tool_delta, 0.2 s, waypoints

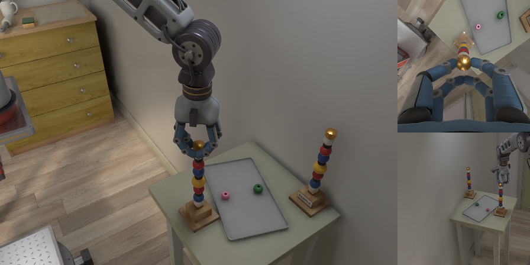R -5 491 558, -1 100 0, 99 1 -17, 20, tips 18 -18 146, 18 18 146, -18 5 141, -18 -5 141. Camera 761, 0 62 78, 100 0 0

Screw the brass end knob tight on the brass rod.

R503491500500500558485t500530484i500457473m500473482r500527482
